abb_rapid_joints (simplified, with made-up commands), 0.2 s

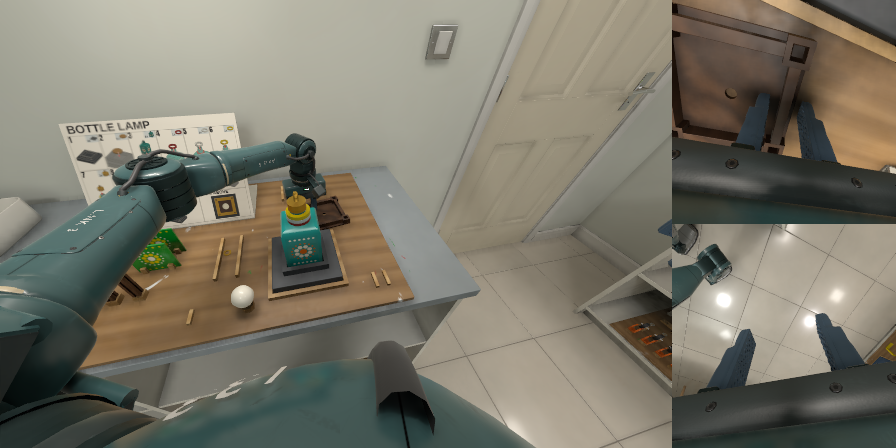R joints 106 73 -78 108 -76 114 -23, 379 -361 271, 0 1 -100, 88 -47 0, 63. L joints 82 25 -91 55 -93 83 -118, 603 211 31, 0 0 -100, -53 85 0, 30. Torso joints 322. Base. Head 12 43. Camera 110 17 476, 72 15 -68, 21 -98 0
T_ROB_R: MoveAbsJ [106.4,72.7,-78.3,108.4,-75.6,113.7,-22.7], v10, fine, tool0;
T_ROB_R: g_MoveTo 62.6;
T_ROB_L: MoveAbsJ [82.5,25.3,-91.2,55.4,-93.2,82.6,-117.6], v10, fine, tool0;
T_ROB_L: g_MoveTo 29.7;
Set_torso [322.3];
Set_base [0.0,0.0,0.0];
Set_head [12.0,42.9];

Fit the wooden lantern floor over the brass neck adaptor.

T_ROB_L: MoveAbsJ [82.5,25.1,-91.2,55.3,-93.2,82.6,-117.6], v10, fine, tool0;
T_ROB_L: g_MoveTo 0.0;
Set_base [0.1,-0.2,0.0];
